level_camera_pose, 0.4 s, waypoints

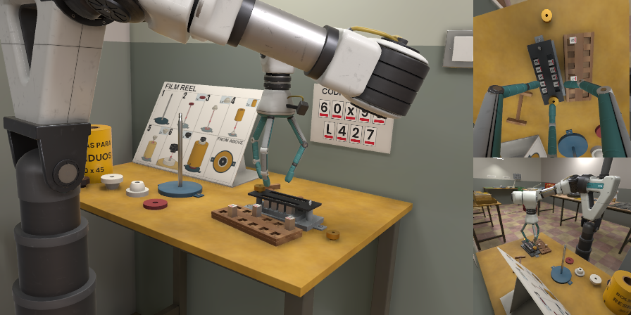R 90 272 979, 0 100 0, -99 0 -13, 58, tips 0 -36 199, 31 18 199, -30 18 199. Base. Camera 1162, 1 23 97, 100 -3 0
R523568495500600500401500487058t500500500i500500500m500500500 B500500500

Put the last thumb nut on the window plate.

R532568484500600500459500409059t500499500
